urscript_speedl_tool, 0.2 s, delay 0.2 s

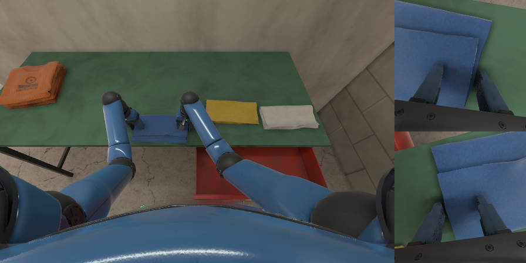R -71 740 453, -17 98 1, -98 -17 6, 54. L -330 747 459, 18 98 0, -98 18 1, 54. Base. Head 0 60. Camera 1586, 0 87 50, 100 0 0

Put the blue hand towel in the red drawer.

speedl(in_tool([0.004, -0.005, 0.021, 0.00, 0.00, 0.00]), a=5) # right
rq_move(108) # right
speedl(in_tool([0.000, 0.000, 0.000, 0.00, 0.00, 0.00]), a=5) # left
rq_move(108) # left
set_base([0.000, 0.000, 0.00])
set_head([0.00, 0.00])
